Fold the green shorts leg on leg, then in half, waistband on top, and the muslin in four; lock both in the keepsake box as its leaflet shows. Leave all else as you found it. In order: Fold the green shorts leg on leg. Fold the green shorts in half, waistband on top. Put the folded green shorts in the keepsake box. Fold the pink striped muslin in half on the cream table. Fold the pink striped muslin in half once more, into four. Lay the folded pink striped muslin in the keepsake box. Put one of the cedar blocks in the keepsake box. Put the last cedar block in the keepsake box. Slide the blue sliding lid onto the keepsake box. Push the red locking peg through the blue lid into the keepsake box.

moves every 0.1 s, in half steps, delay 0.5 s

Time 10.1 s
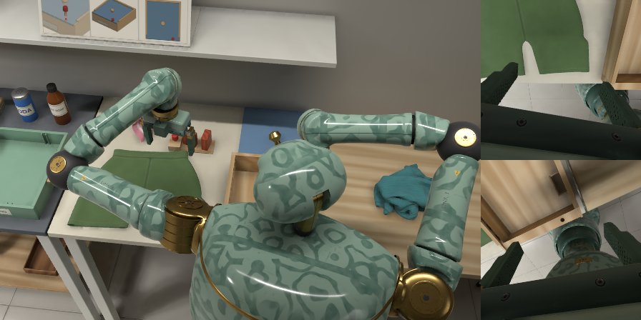C550 R541745433500600499595500468110e610678413 L453742465501600500595499468110e401716424

hold
B500501500
B499505501
B498509502
B497514503
L498500498 B496519504
B495523504
B494527505
B493531506
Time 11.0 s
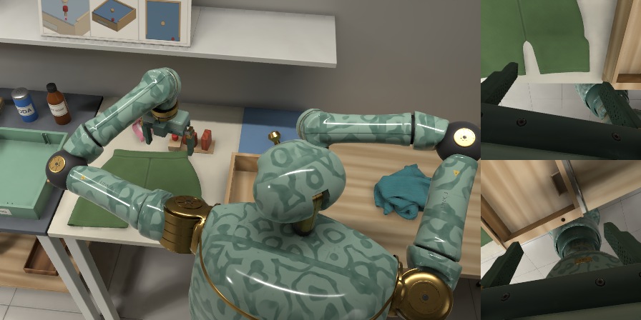C550 R540745433500600499595500468110e609678413 L452742465500600500595500468110e400716424

B492535507
R498498498 B492538507
B491542508
B491544509
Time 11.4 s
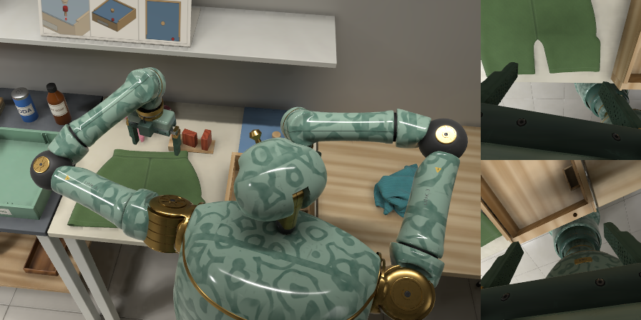C550 R530745435500600499595500469110e601679415 L442742465500600500595500469110e392716424

B490546509
B490547509
L502498500 B489550509
B489550510
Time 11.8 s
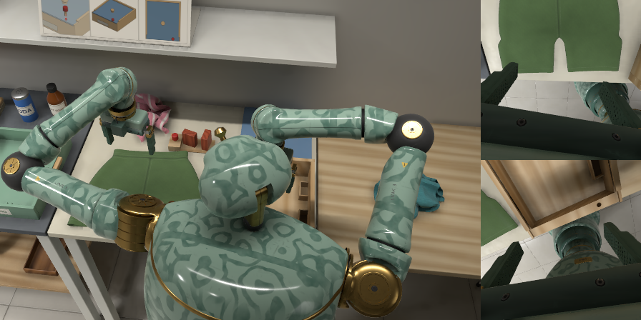C550 R513745436500600499596500471110e585679418 L424742465500600500596499471110e376716423

B489550510
B489550510
B489551509
B489549509
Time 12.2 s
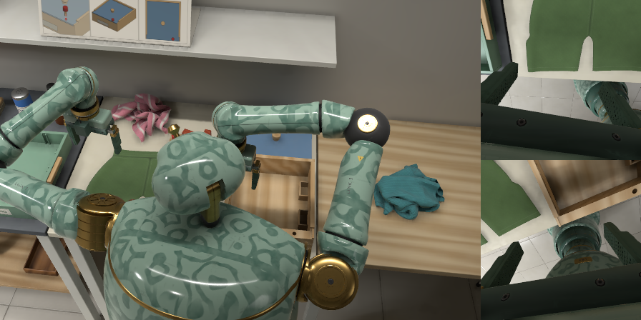C550 R490745438500600499596500474110e563678422 L401742465500600500596500473110e354716421

B489547509
B490546509
B491543509
B491541508
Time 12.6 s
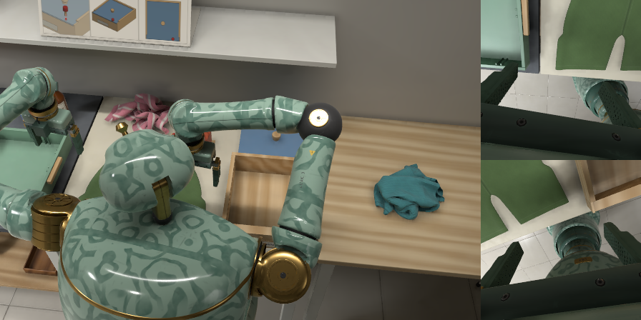C550 R466745440500600499597500476110e540678426 L376742464500600500597499476110e330716419

B492538507
B492535507
B493531506
B494527506
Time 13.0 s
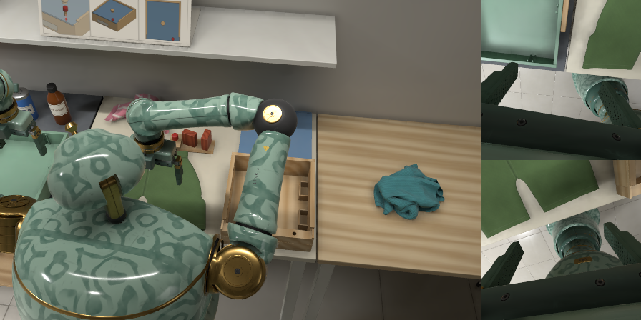C550 R443745440500600499598500479110e517678428 L353742462501600500598499479110e308716416

B495523505
B496519504
B497514502
B498509501
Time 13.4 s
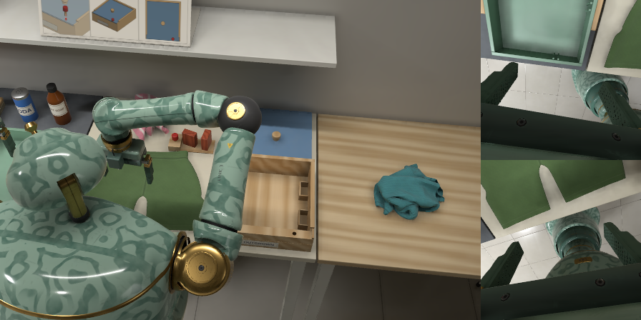C550 R425745441500600499598500481110e499678430 L334742460501600500598499481110e290716413

B499504501
hold
hold
hold
